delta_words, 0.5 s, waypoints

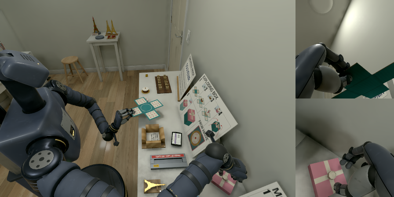R 321 670 286, 0 100 0, 100 0 2, 38, tips 15 20 125, 24 73 126, 6 73 125, -10 40 66, -21 39 60. L -119 652 655, 87 -11 49, 9 99 5, 0, tips 15 -40 124, 24 -52 125, 6 -52 125, -10 -42 56, -22 -41 51. Base. Camera 756, -2 64 77, 100 4 0

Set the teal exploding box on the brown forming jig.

R right 0 close 1t500500500i500500500m500499499r500500500l500500500 L right 4 near 22 cw 6 tipright 1t501491497i499504498m500504497r500500500l501500500 B500500500
